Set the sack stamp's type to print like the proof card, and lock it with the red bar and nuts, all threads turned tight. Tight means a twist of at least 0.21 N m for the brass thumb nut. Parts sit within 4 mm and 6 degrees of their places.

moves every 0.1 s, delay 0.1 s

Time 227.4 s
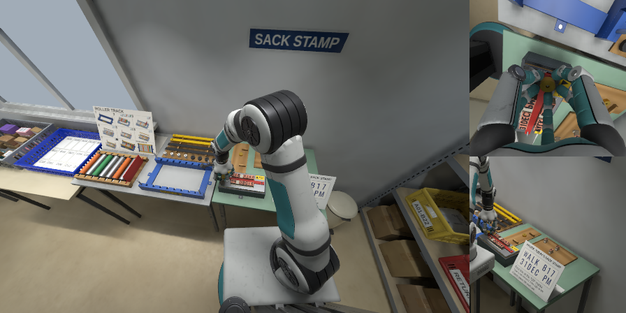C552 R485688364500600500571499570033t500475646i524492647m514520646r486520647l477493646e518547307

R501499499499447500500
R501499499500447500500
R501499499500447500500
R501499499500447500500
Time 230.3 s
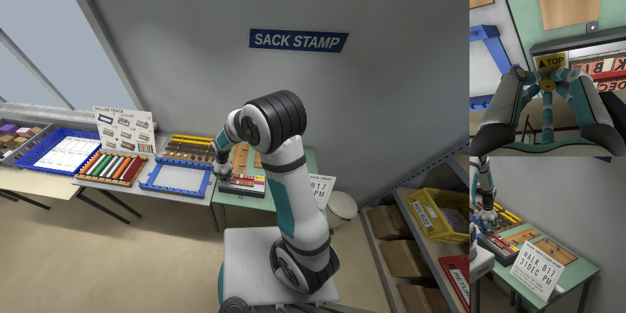C552 R485688364500600500529500404029t500477646i521493646m514519646r487518646l478493647e518547307

R501499499500532500500t500502500i500501500m497497500r503496500l505501500
R501499499500545500500t500499500m499498500r500500499l505502500
R501499498501551500500t500504498i494502497m497496498r503495497l505502497
R501499499501553500500t500509496i487504494m494492495r506490494l510503494
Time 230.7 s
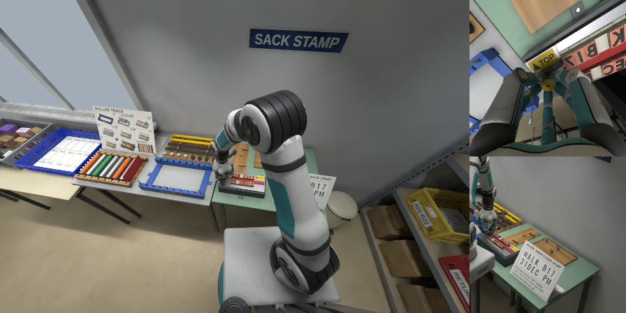C552 R485687364500600499494499400024t500479647i520493647m512517647r489516648l482494647e518547307

R501499499500553500500t500513494i483506491m491488492r509486492l515504491
R501499499500553500500t500512494l515504491
R501499498500553500500r508487492
R501498498500553501500i485505492
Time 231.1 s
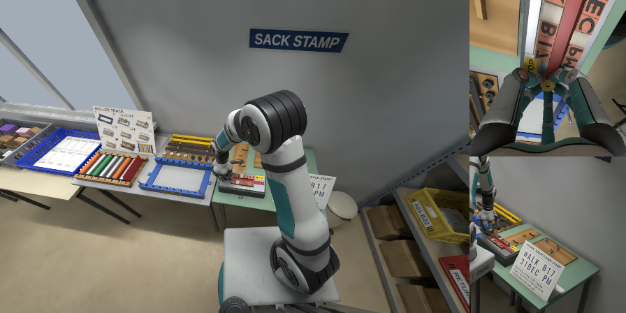C552 R485688364500600500419500441022t500480647i518494646m511515646r490515646l483495647e518547307

R501498498500553501500
R501498498500553500500
R501498498500552500500
R500498498500552500500
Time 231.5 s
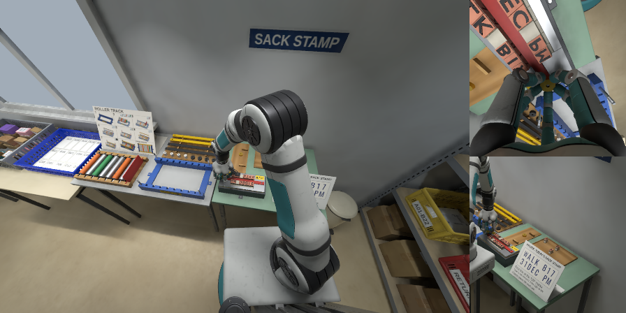C552 R485688363500600500401500516022t500480647i518494646m511515646r490515646l483495647e518547307

R500498498500553500500
R500498498500553500500
R500498498500553501500
R500498498500553501500i486505492m494489493r507486491
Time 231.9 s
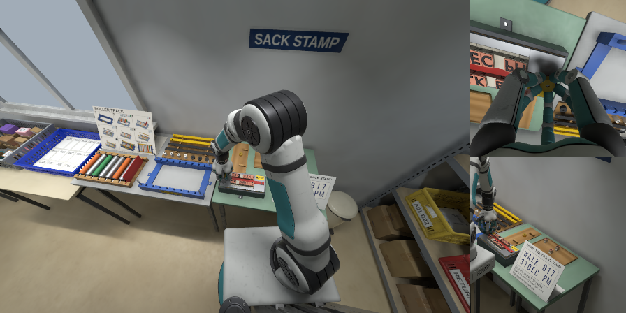C552 R485688363500600500433500575022t500480646i518494646m510515646r490515647l483495647e518547307

R500498498500553500500
R500498499500553500500
R500498499500552501500
R500498499500552501500
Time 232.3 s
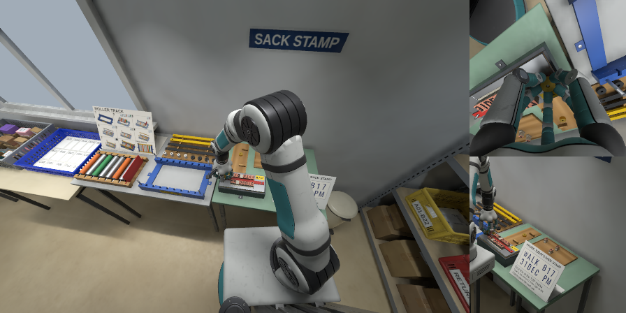C552 R485688363501600500516500599022t500481646i518494646m510516646r489515646l483495647e518547307

R500498499500553500500
R500498499500553500500
R500498499500553500500
R500498499501553500500
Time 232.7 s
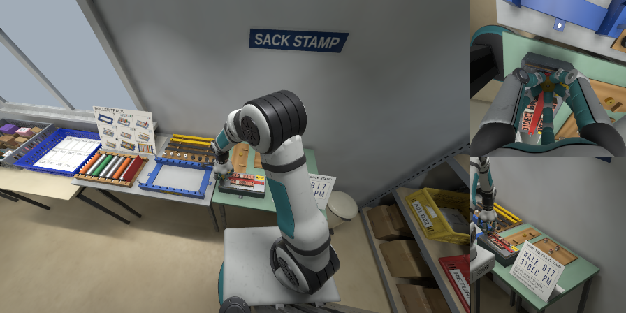C552 R485688363500600500580500559022t500481646i518494646m511516646r489515646l483495646e518547307

R500498499501553500500
R500498499500553501500
R500498499500553501500m494487493l515503492
R500498499500551500500
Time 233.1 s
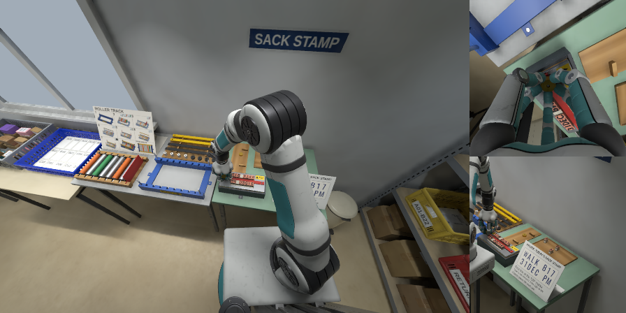C552 R485688363500600500599500485022t500481646i518494646m511516646r490515646l483495646e518547307

R500498499500542500500
R500498499500531500500
R501498499500518500500
hold
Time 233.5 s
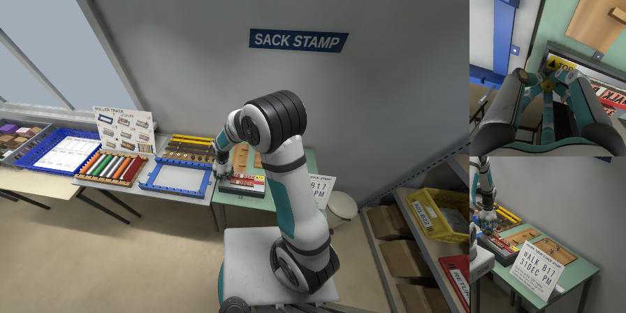C552 R485688363500600500571500430022t500481646i518494646m511515646r490515646l483495646e518547307

hold
Ri485504492r506486492
hold
hold
R500497499
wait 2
Rt500505497i492502496m497494496r503493496l508502496
R501497499500498500500t500499500i499500500m500499500r500499500l501500500
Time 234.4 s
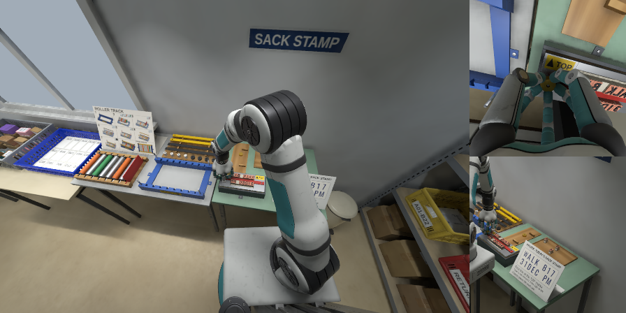C552 R485688363500600500567500426022t500481646i518494646m511515646r490515646l483494646e518547307

R501497499500493500500i501500500m500501500r500501500l499500500
R500497499500486500500r500501500
R500498499500471500500t500500499i500500499m501500499r499501499l499500499
R501498499500456500500t500499499i500499499m501500499
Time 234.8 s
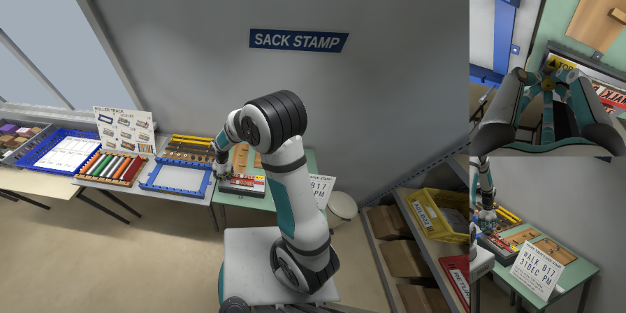C552 R485687363500600500578499438026t500479647i521494647m512518647r489517647l482494647e518547307

R501499499500448501500t500496500i503498499m503501499r498503500l496499500
R501499499500447501500
R501499499500447500500i502499500l498499500
R501499499500447500500m500501500r499501500l498499500
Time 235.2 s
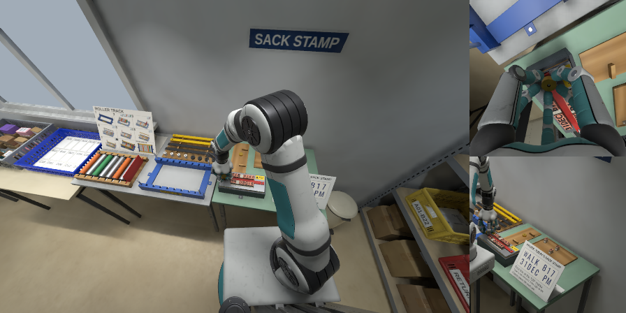C552 R485687363500600500600500508031t500476646i523492646m514519646r487519646l479493646e519547307

R501499499500447500500r499501500l498499500
R502499499500447500500r499501500
R501499499500447500500m500501501r499501500l499500500
R501499499500447500500
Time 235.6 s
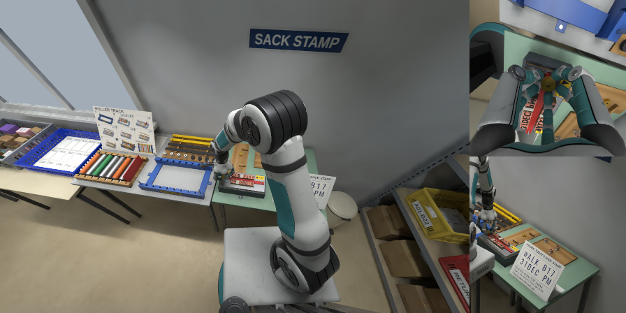C552 R485687363501600500564500577033t500475646i523492646m514520646r486520646l477492646e518547307

R501499499500447501500
R501499499500447501500
R501499500500447500500
R501499500500447500500
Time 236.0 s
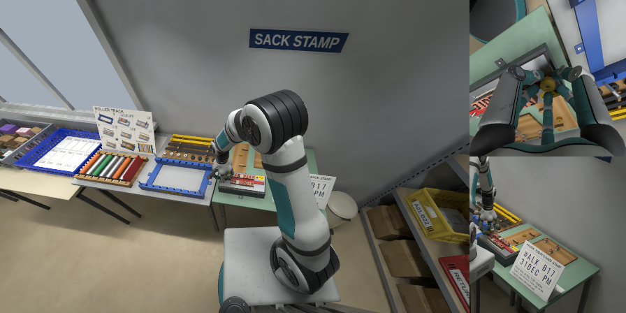C552 R485687363500600500501500600034t500475646i523492646m514521647r486521646l477492646e519547307

R501499499500448500500
R501499499500448500500
R501499499500447500500
R501499499500447500500
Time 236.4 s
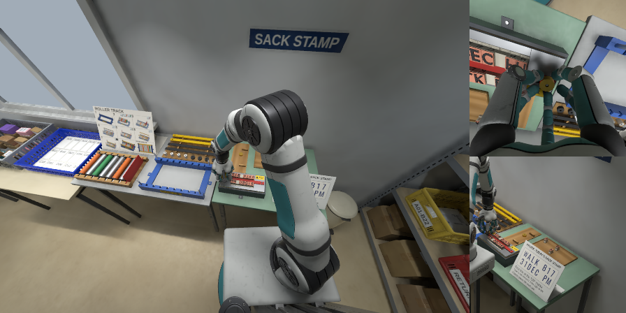C552 R485687363500600500423500564034t500475646i523492646m514521647r486521646l477492646e519547307

R501499499500447500500
R501499499500447500500
R501499499500447500500
R501499499500447500500
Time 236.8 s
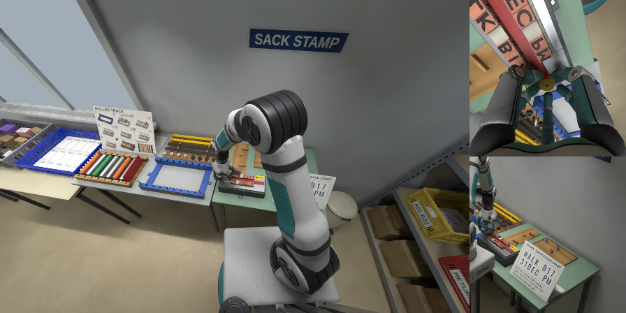C552 R485687363500600500400500491034t500475646i523492646m514521647r486521646l477492646e519547307

R501499499500447500500
R501499499500447501500
R501499499500447501500
R501499499501447500500
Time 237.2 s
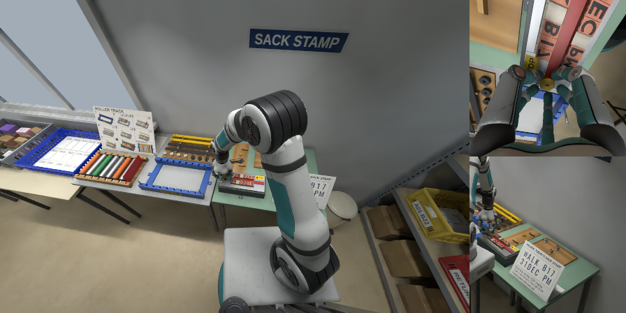C552 R485687363500600499436499423034t500475646i523492646m514521647r486521646l477492646e519547307

R501499499501447500500
R501499499500449500500
R501499499500458500500
R501499499500469500500
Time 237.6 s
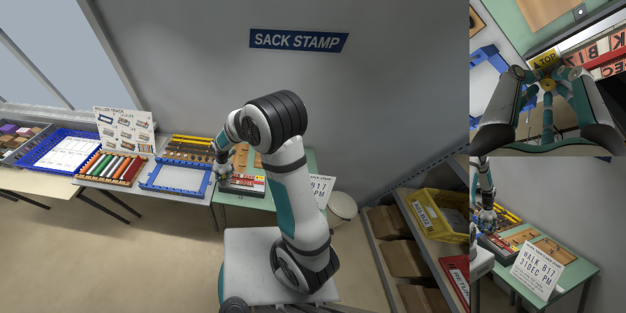C552 R485687363500600500507500400034t500475646i523492646m514521647r486521646l477492646e518547307

R501499499500483500500
R501499499500494500500
hold
hold
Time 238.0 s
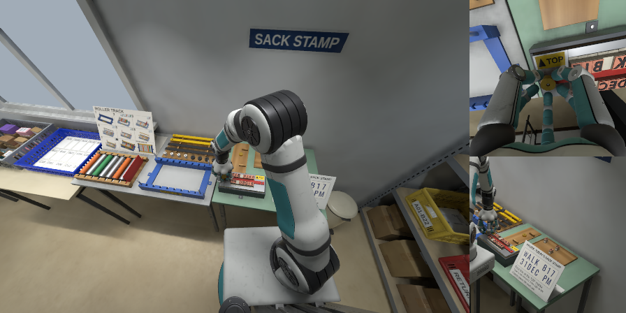C552 R485687363500600500528500404034t500475646i523492646m514521647r486521646l477492646e518547307

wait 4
R501500500t500503500i497501500m498497500r501497500l503501500
R501500500500503501500t500504500i496502500m497495500r502496500l504502500
R501500500500509501500t500504500i496502500l504502500
R501500499500518500500t500504500i496502500m497495500r503496500l505502500
R501500499500532500500t500504500i495502500m500499499r503496500l505501500
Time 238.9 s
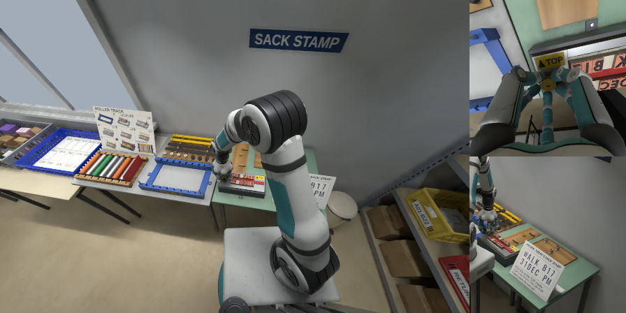C552 R485688364500600500522500403027t500479646i521493647m513517647r487517646l480494647e518547307

R501499499500545500500t500499500i500500499l501500500
R501499499500551500500t500502499i497501498m496496498r501498499l503501498
R501500499500552500500t500506497i491503495m492491495r504493496l509502495
R501500499500552500500t500511495i485505493m490487493r507489493l514504493
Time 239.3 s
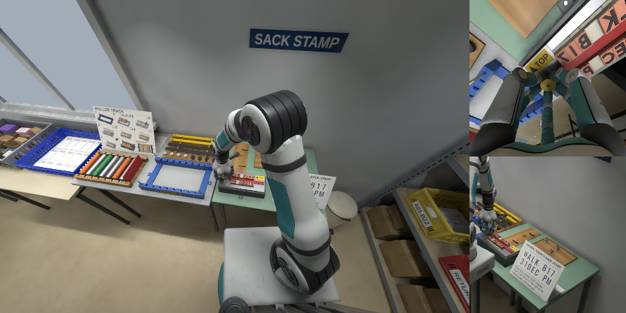C552 R485688364500600500464500407024t500479647i520493647m513517647r489516647l481494647e518547307

R501499499500553500500t500512494i484506492m489486492r508488492l515505492
R501499499500553500500m490487492
R501499499500552500500m491486492
R501499498500552500500
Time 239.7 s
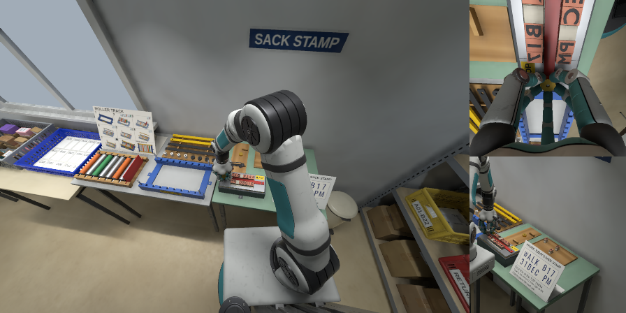C552 R485688364500600500409500459021t500481646i518494646m511515647r490514646l483495646e518547307

R501499498500553500500
R500499498500553500500
R500499498500552500500
R500499498500552500500
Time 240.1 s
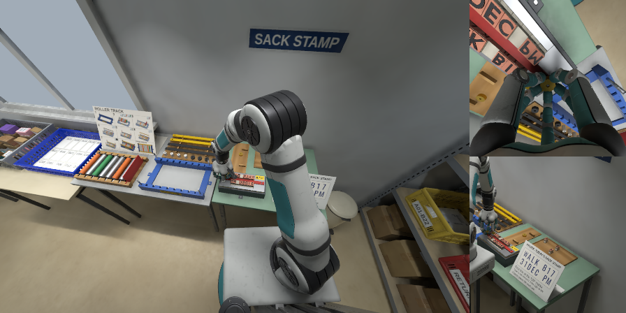C552 R485688364500600500406500535021t500481646i518494646m511515647r490514646l482494647e518547307

R500499498500553500500
R500499498500553500500i486505492m493486491l515505491
R500499498500552500500
R500499499500552501500
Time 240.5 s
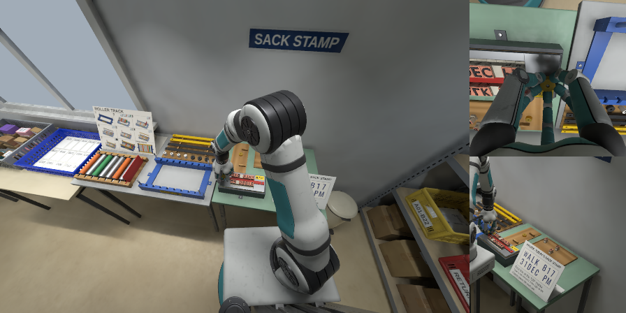C552 R485688364500600500458500591021t500481646i518494646m511515647r489514646l482495647e518547307

R500498499500553501500
R500498499500553500500
R499498499500552500500
R499498499501552500500
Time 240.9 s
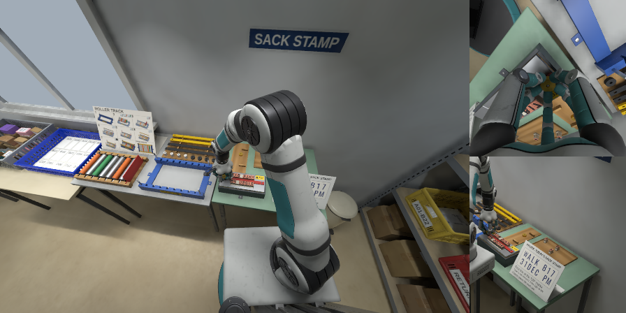C552 R485688364500600500534500594022t500481646i518494646m511516647r490515646l483495646e518547307

R499498499501553500500m493485492r507487492l515504492
R499498499500553500500
R500498500500552501500
R500498500501552501500
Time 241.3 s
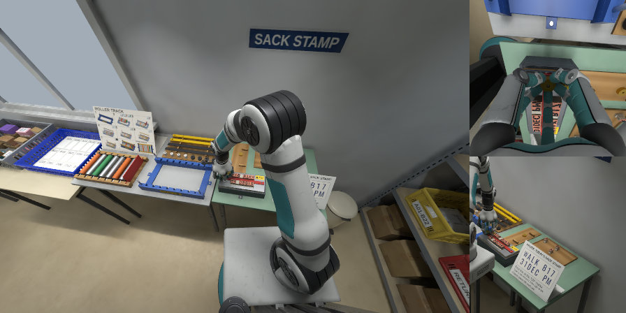C552 R485688363501600500590500543022t500481646i518494646m512516647r490515646l483495646e518547307

R500498500501552500500
R500498500500553500500
R500498500500551500500
R500498500500542500500
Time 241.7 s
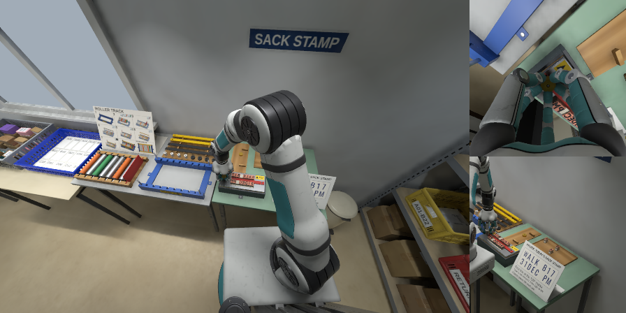C552 R485688363501600500597499477022t500481646i518494646m512516647r490515646l483495646e518547307

R500498500500531501500
R500498500501518501500
hold
hold
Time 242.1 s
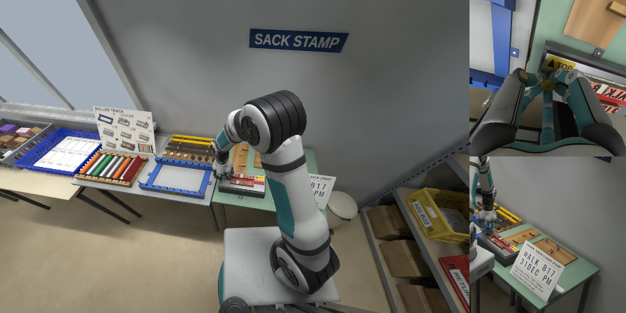C552 R485688363500600500569500427022t500481646i518494646m512516647r490515646l483495646e518547307

hold
R501498500500499500500t500506497i492503496m496492496r503493496l507502496
R501498500500498500500t500499500i499500500m500499500r500499500l501500500
R501498500500493500500i501500500m501500500r500501500l499500500
R501498499500485500500m501500500
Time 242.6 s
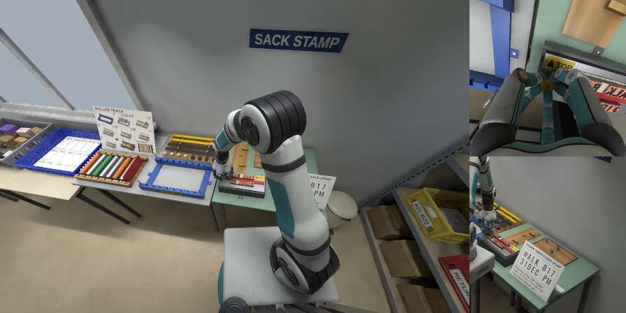C552 R485688364500600500569499427023t500480646i519494647m512516647r489515646l482495647e518547307

R500498499500470501500t500500499i501500499m501500499r500500499l500500499
R501499499500456501500t500499499i501499499m501500499r500501499l499500499
R501499499500449500500t500496500i503498499m502503499r498503499l496499499
R501499499500447500500i503498500r498504500
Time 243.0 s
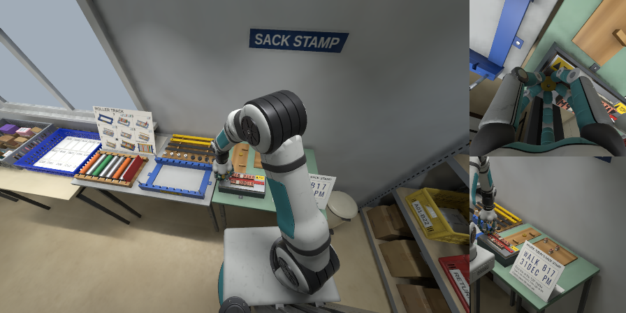C552 R485688364500600500592500461026t500480646i521494646m514517647r488517646l481494646e518547307

R501499499500447500500
R501499499500447500500r499501500
R501499499500447500500t500499500l499499501
R501499499500447500500
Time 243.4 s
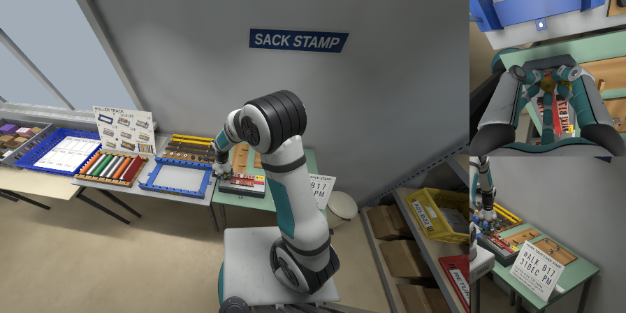C552 R485688364500600500592500538033t500476646i524492646m515520646r486520646l477493646e518547307

R501499499500447500500m499500500
R501499499500447500500
R501499499500447500500
R501499499500447500500
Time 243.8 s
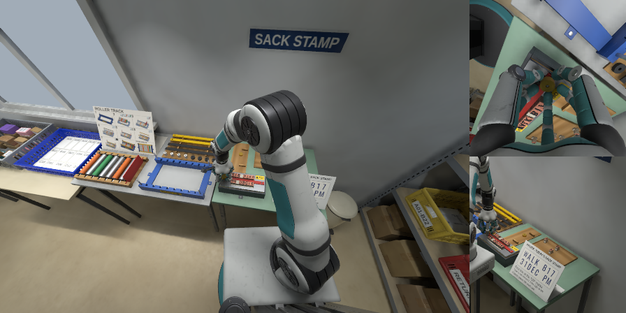C552 R485688364500600500547500588034t500475646i524492646m515520646r486520646l476492647e518547307

R501499499500447500500
R501499499500447500500
R501499499500447500500
R501499499500447500500
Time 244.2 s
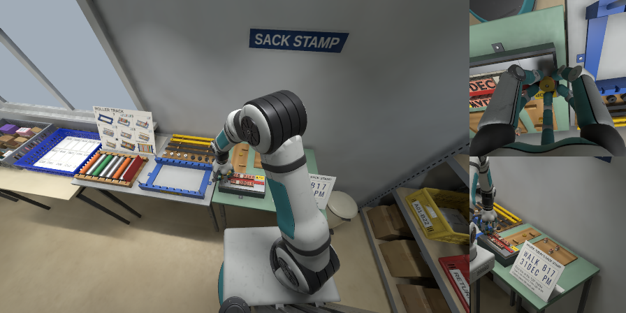C552 R485688364500600500461500592033t500475646i524492646m515520646r486520646l476492647e518547307

R501499499500448500500
R501499499500448500500
R501499499500447500500
R501499499500447500500
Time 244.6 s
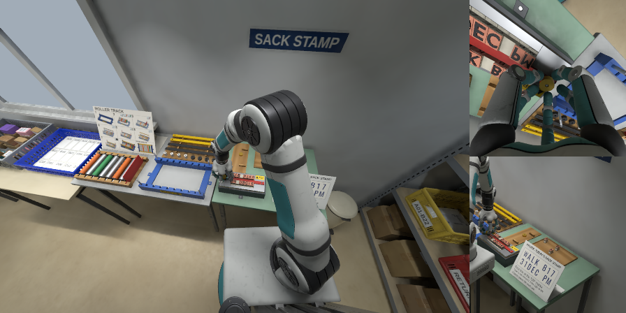C552 R485688363500600500408500538033t500475646i524492646m515520646r486520646l476492647e518547307

R501499500500447500500
R501499500500447500500
R501499499500447500500
R501499499500447500500
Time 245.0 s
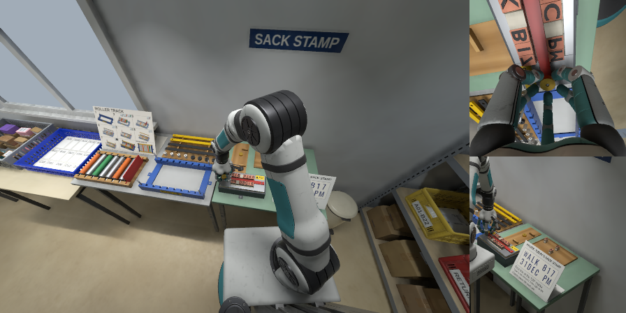C552 R485688364500600500404500471033t500475646i524492646m515520646r486520646l476492647e518547307

R501499499500447500500
R501499499500447500500
R501499499500447500500
R501499499500449500500
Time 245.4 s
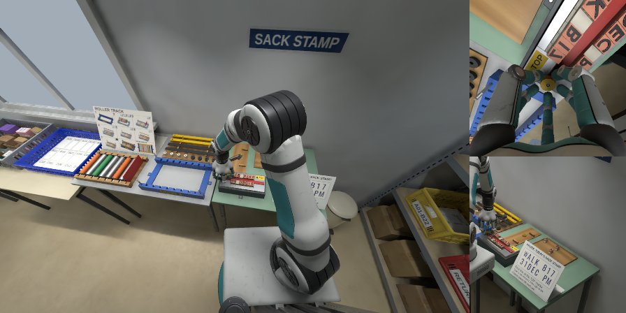C552 R485688364500600499453500411033t500475646i524492646m515520646r486520646l476492647e518547307

R501499499500458500500
R501498499501469501500
R501498499501483501500
R501499499500494500500
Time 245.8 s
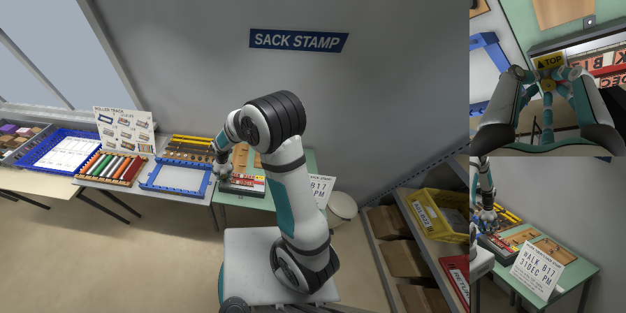C552 R485688364500600500524500403033t500475646i524492646m515520646r486520646l476492647e518547307

hold
hold
R501499499500501500500t500501500i499501500m499499500l502501500
R501499499500503500500t500504500i496502500m497496500r502497500l505502500
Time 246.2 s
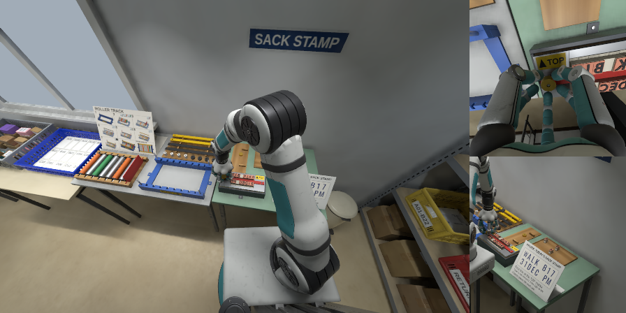C552 R485688364500600500529500404033t500475646i524492646m515520646r486520646l476492647e518547307

R501499499500509500500
R501499499500518500500t500504500i496501500m497496500r502497501l505502500
R501499499500533500500t500504501i500499500m497496500r502497501l505501500
R501499499501546500500t500504501i501500500m500500499r502496501l501500500
